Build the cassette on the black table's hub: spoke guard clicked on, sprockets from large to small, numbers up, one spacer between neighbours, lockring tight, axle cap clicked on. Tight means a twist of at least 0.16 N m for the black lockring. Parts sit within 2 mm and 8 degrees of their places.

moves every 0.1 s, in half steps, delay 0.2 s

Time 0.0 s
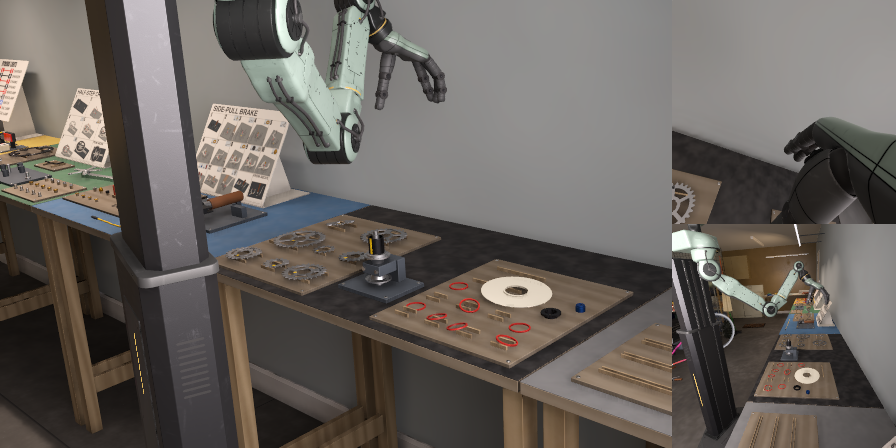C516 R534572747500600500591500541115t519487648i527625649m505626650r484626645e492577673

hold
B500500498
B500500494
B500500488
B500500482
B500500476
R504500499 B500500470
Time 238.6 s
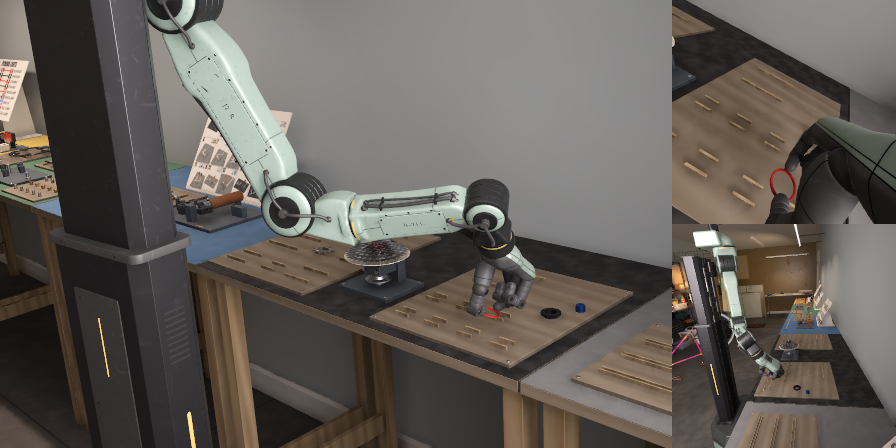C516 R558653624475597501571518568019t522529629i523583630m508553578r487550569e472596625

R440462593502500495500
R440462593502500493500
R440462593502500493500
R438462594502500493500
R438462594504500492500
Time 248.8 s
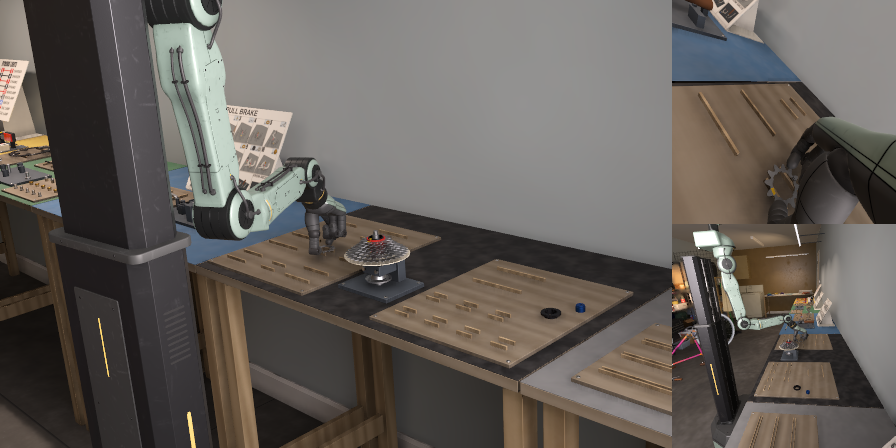C516 R479664758500600500540500591029t522523630i522589631m508552582r487549573e438604650

R500498500
R500494500
R500490500
R500486500
R500482500
R500480500
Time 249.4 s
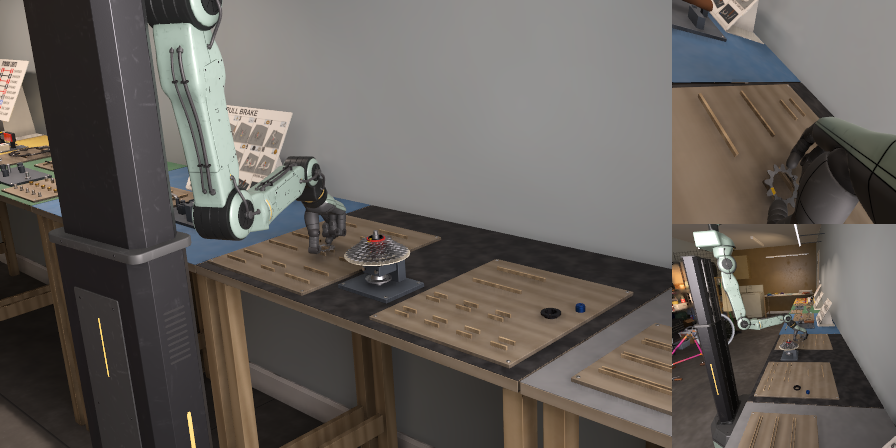C516 R479663758500600501540499591029t522523630i522589631m508552580r487550571e438604649

R500480500
R500484500
hold
hold
R501498497
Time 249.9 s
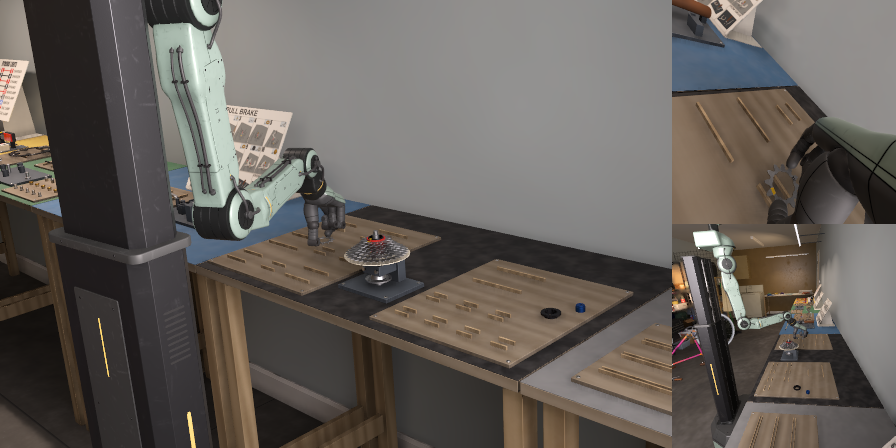C516 R479658758500600501540499591029t522523630i522589631m508552580r487550571e438604649

R509490484
R518478466
R529464443498496501500
R539452425498494501500
R542446415498494501500
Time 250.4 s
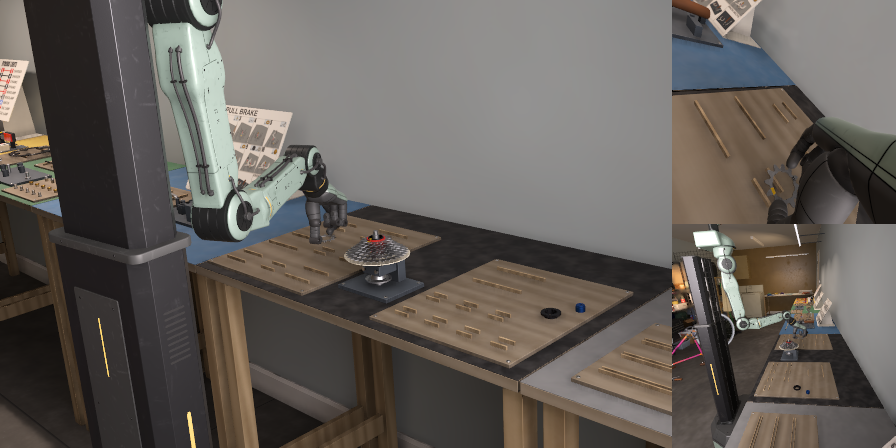C516 R481655755500600501540499591029t522523630i522589631m508552580r487550571e437605647

R544446414498494501500
R546446414498492501500
R545446412498492501500
R545450412496492501500
R544458414497490503500
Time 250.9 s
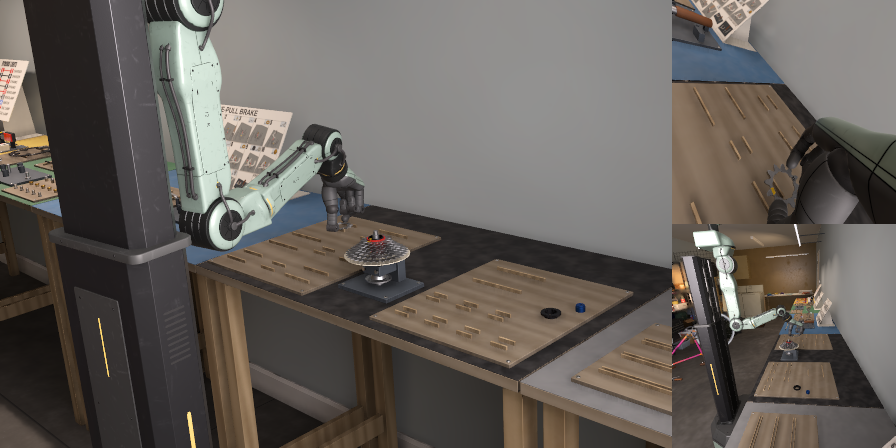C516 R493641732500600501535499594029t522523630i522589631m508552580r487550571e433605638

R544468419497490503500
R540480422496492501500
R537490430496492501500
R533498437496492501500
R529508450496492501500
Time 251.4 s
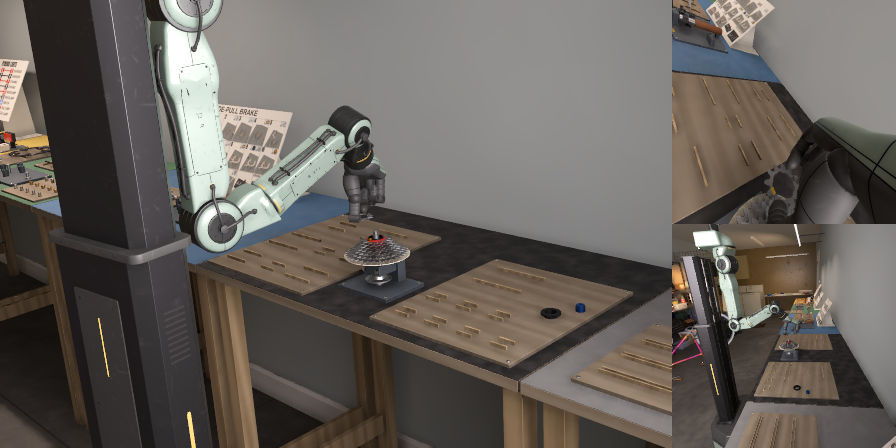C516 R504630709498600500527500596029t522523630i522589631m508552580r487550571e433605638

R521516463498494501500
R512524479498496501500
R504528494498496501500
R500522500498496501500
R498514501
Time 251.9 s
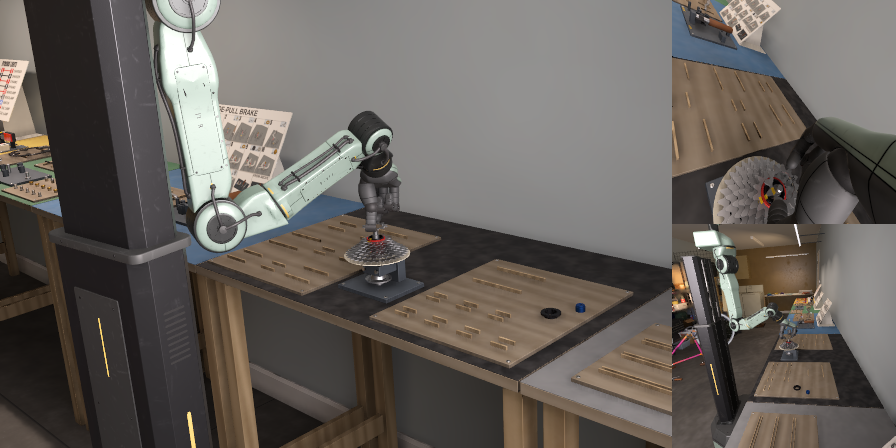C516 R511632697498600499521501598029t522523630i522589631m508552580r487550571e435605639

R500506500
hold
R500500500
hold
hold
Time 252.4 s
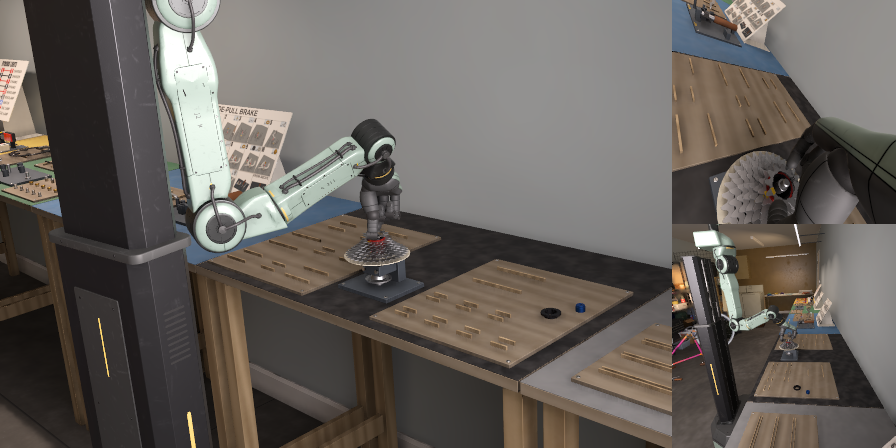C516 R511636697497600498519502598029t522523630i522589631m508552580r487550571e435605639

R500504500501502502500
R500506500501502504500
R500506500
hold
R500504500
R500504500
R500504500
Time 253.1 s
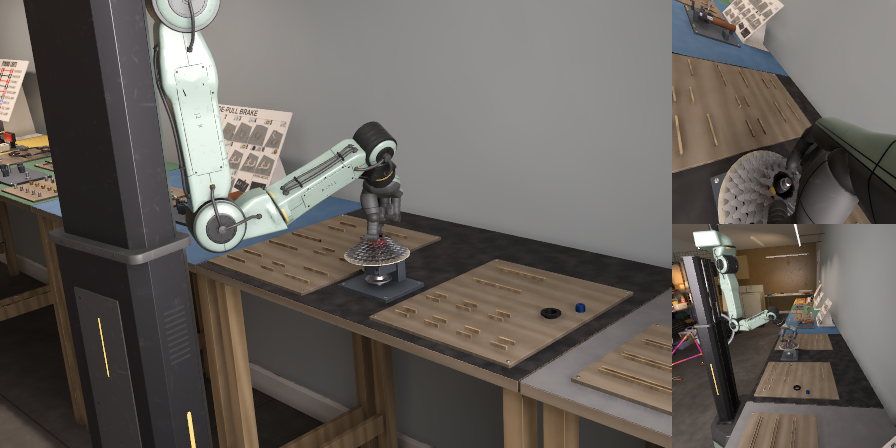C516 R511638697495600499519502598029t522523630i522589631m508552580r487550571e435605639

hold
R500502500
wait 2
Rt500503499i500498500
Rt500501500i500499500
Rt500500501i500501500
Rt499499502
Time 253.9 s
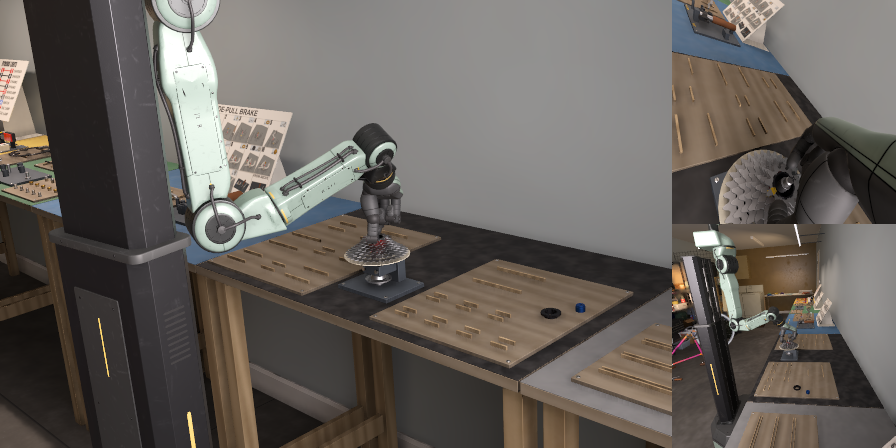C516 R511638697496600499519502598029t522523630i522589631m508552580r487550571e435605639

Rt498499502i500501501
Rt499498503i499501502
R500500500t500498505i499503505
Rt499497505i499504505
Ri499503504
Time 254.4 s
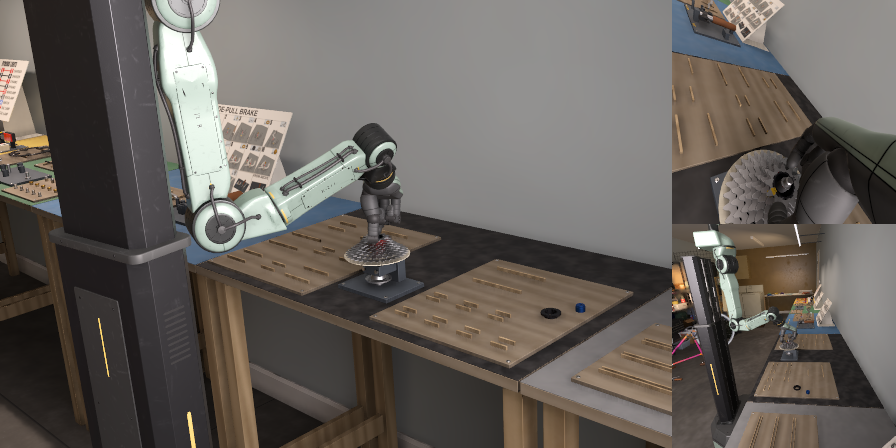C516 R511638697496600499519502598031t521522633i522591632m508552580r487550571e435605639

Rt498496503i500501502
Rt497496503i500500501
Rt497496502
R502502499i500499499
R500498500t500499500
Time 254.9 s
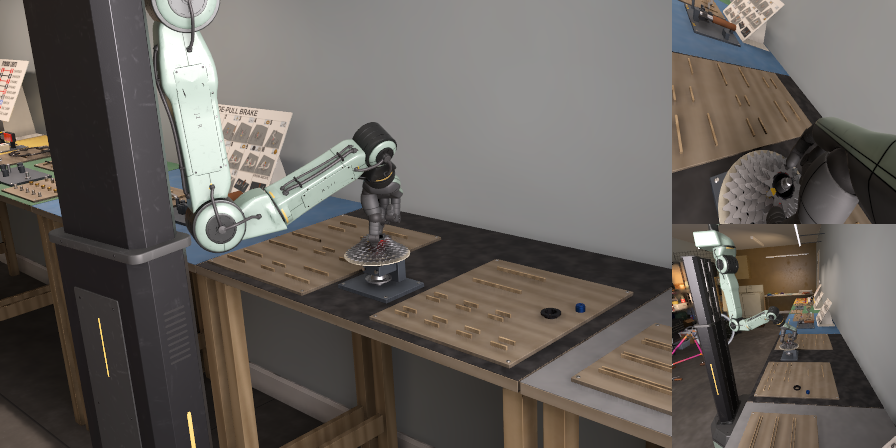C516 R511638697496600499519502598035t518519638i521595637m508552580r487550571e435605639

R500494500t502500499
R500490500t503501499m500500501
R500482500t503502498i500500501m500500505r500499504
R500474500t501501498m500500507r500499506
R500468500m500500507r500499506
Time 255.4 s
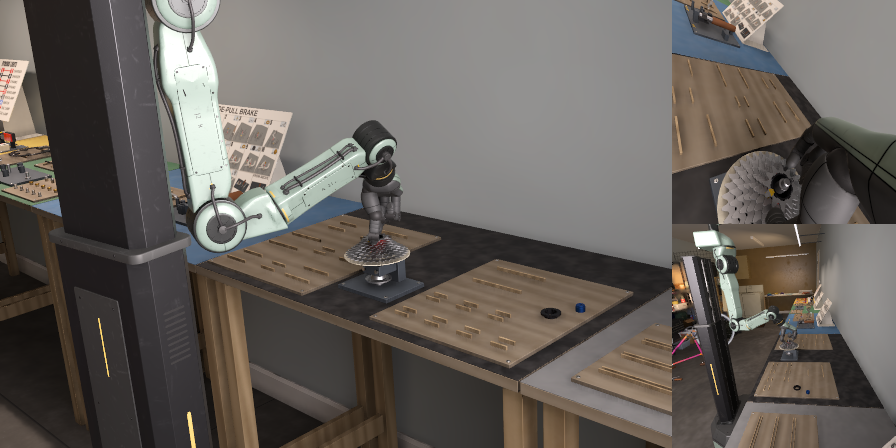C516 R511637697496600499519502598036t520518637i521594636m508552580r487550571e436605639

R500470500r500500504
R500476500m500500502
R500486500m500500501
Rm500500501r500500501
hold
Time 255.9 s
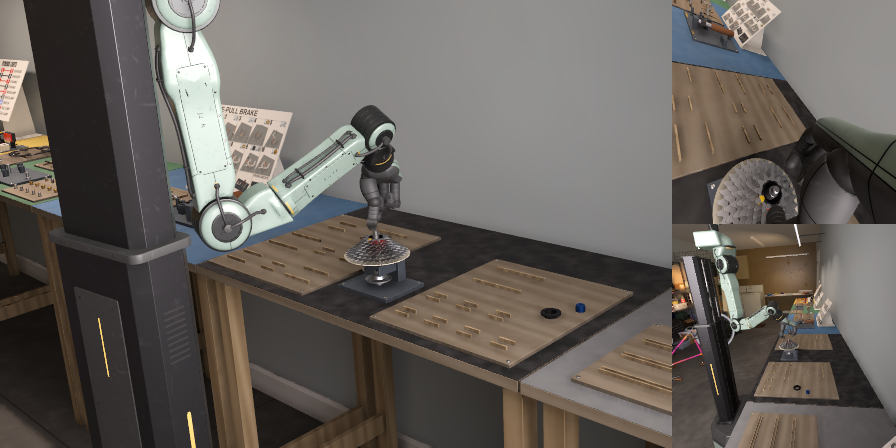C516 R511629697496600499519502598035t520519635i521594637m508552589r487549579e438605640

hold
R514494491500502500500t502503494i501497494
R533490478500504500500t502505493i501495493
R557494459500506500500i501496495
R579502442500508500500t500502500i499500500
R591512434499510498500t500504500i501495498m500500499r500500499
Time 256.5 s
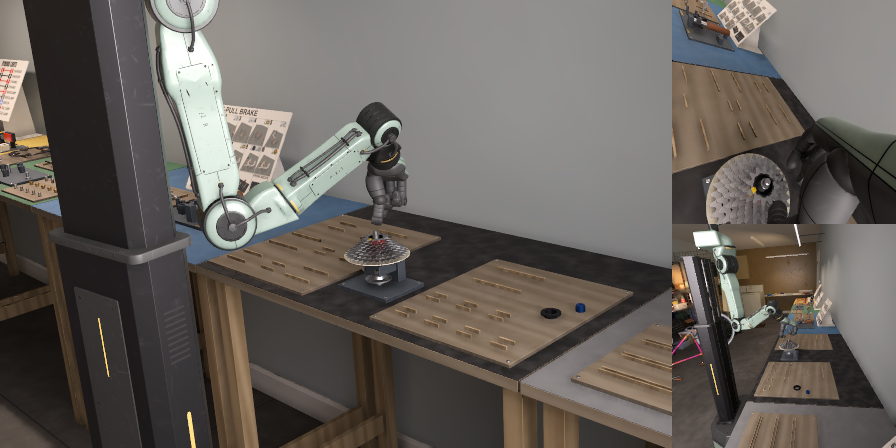C516 R516628694496600499521502598029t522523629i522589631m508552589r487549580e441605640

R595520433499512498500t500499500i500498500m500500501r500499500
R595524433499512498500t500501499
R594528431497514497500m500500501r500500501
R594530431497516497500
R594530431499516496500
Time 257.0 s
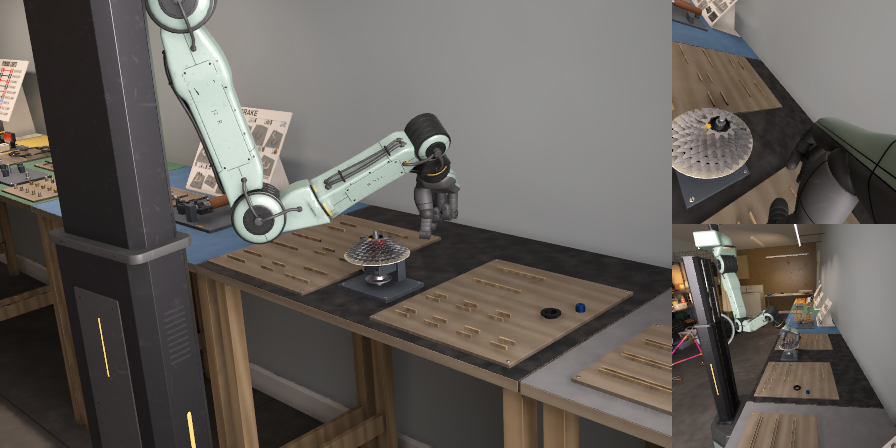C516 R541632675496600500531501595025t522525629i522587631m508552590r487548580e456602640

R594532431499516496500
R595532433498516494500
R593530433498516494500
R591530434499514496500
R585528440499514496500
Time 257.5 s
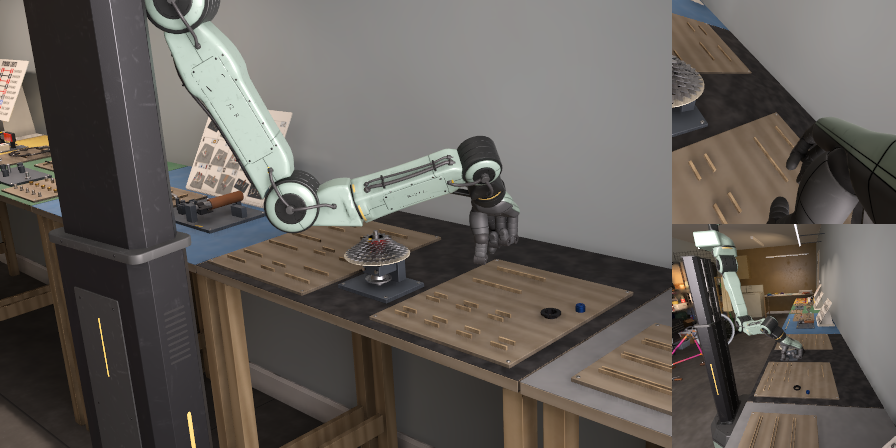C516 R565640658497600500544501590025t522526628i522587631m508552590r487548580e473597635

R575524448499514496500
R559518458498514494500
R546514467498512494500
R531510479499510496500
R521506486499508496500
